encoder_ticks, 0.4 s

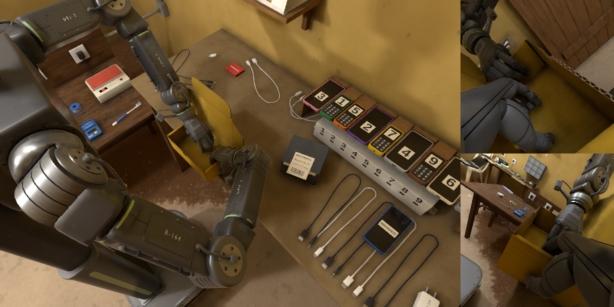R joints 23 41 -47 92 -86 67 114, 373 -114 878, -21 19 -96, -2 98 19, 19, tips 13 26 103, 18 58 105, 3 59 105, -11 60 102, -23 58 92. L joints 88 16 -143 98 7 0 69, 385 11 865, 1 -1 -100, -1 100 -1, 46, tips 12 -11 104, 18 -68 105, 3 -70 105, -11 -69 102, -23 -71 92. Torso joints 850. Base. Camera 167 -533 1668, 29 46 -84, 76 -64 -9
2304,2511,1511,3100,1069,2811,3342,19,13,26,103,18,58,105,3,59,105,-11,60,102,-23,58,92,3047,2232,419,3163,2130,2045,2830,46,12,-11,104,18,-68,105,3,-70,105,-11,-69,102,-23,-71,92,850,0,0,2048

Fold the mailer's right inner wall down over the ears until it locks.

2316,2503,1489,3085,1026,2810,3366,4,15,39,98,17,45,102,3,52,103,-10,58,102,-23,56,92,3030,2229,420,3141,2128,2053,2827,43,14,-13,105,18,-69,106,4,-69,107,-11,-68,102,-23,-70,92,848,0,0,2048
